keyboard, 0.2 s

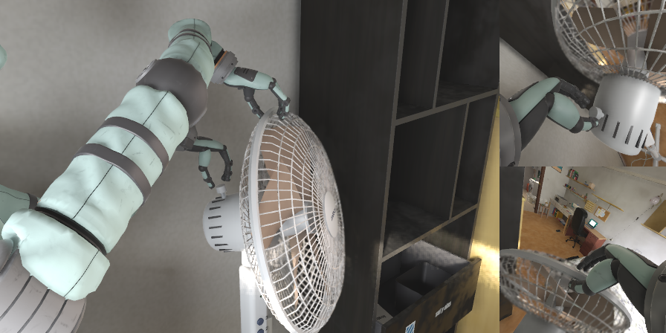R 34 236 883, 30 92 25, 91 -19 -38, 28, tips 14 21 105, 18 58 105, 4 66 105. L -73 393 927, 20 98 -4, -71 12 -69, 28, tips 14 -14 104, 18 -55 106, 7 -54 105. Camera 1497, -1 37 93, 100 2 0

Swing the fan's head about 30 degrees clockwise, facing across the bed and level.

R> d10 f2 s6 i1 e3 j2 x14 L> a1 r17 z21 thumb -1 -1 0 index -1 1 1 middle -2 -3 0
